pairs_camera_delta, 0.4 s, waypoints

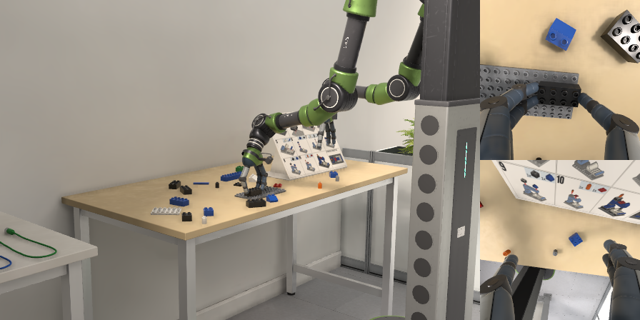R 360 -72 2563, 0 98 18, 47 -15 87, 126, tips 0 -75 146, 12 74 147, -12 74 147. L 47 105 2241, 1 98 18, -66 14 -74, 57, tips 0 35 145, 12 -39 147, -12 -39 147. Base. Camera 1310, 0 -98 -17

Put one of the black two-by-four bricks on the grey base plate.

R: position x=+1 y=+0 z=+0 index index_x=+0 index_y=+0 index_z=+0 | L: position x=+1 y=+15 z=+2 rotation rx=+1.1 ry=-0.3 rz=-1.1 grip=-15 thumb thumb_x=+0 thumb_y=-29 thumb_z=-9 index index_x=+0 index_y=+27 index_z=-6 middle middle_x=+0 middle_y=+27 middle_z=-6
